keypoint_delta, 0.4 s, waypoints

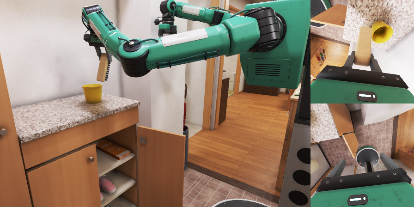R 70 -1 1154, 0 100 0, 62 0 78, 110. L -246 52 1002, 10 91 40, -90 -9 43, 44. Camera 614, 0 27 96, 100 0 0

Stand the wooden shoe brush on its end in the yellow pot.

R500500500500499500500500500 L415513576493490510485479553
